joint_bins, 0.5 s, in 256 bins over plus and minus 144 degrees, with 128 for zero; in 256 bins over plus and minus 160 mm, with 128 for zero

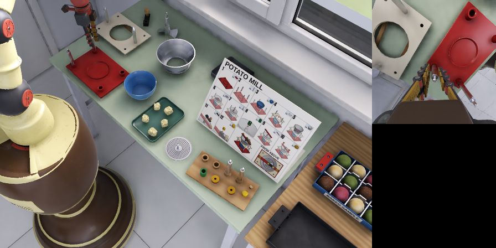R joints -7 20 34 92 0 34 86, 575 70 92, -1 0 -100, -98 -20 1, 25. Torso joints 184. Base. Camera -400 -725 1254, 50 17 -85, 33 -94 0

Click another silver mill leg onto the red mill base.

128 126 127 129 128 130 128 69 128 128 128 128
